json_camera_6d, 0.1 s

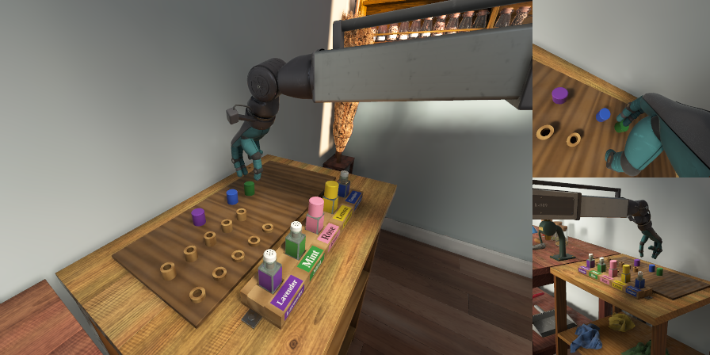R -43 -11 605, 15 94 31, -60 -16 78, 50, tips 15 15 122, 24 80 123, 7 80 122, -9 31 79, -18 32 70. Camera 367, -2 -89 -46
{"arm": {"position": [-0.043, -0.011, 0.605], "rotation": [-0.787, 0.299, -0.540, -0.600, -0.165, 0.783], "gripper": 0.050, "thumb": [0.015, 0.015, 0.122], "index": [0.024, 0.080, 0.123], "middle": [0.007, 0.080, 0.122], "ring": [-0.009, 0.031, 0.079], "little": [-0.018, 0.032, 0.070]}}

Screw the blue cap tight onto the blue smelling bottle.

{"arm": {"position": [-0.080, 0.004, 0.625], "rotation": [-0.537, 0.387, -0.750, -0.825, -0.054, 0.562], "gripper": 0.050, "thumb": [0.015, 0.015, 0.122], "index": [0.024, 0.080, 0.123], "middle": [0.007, 0.080, 0.122], "ring": [-0.009, 0.031, 0.078], "little": [-0.018, 0.033, 0.070]}}
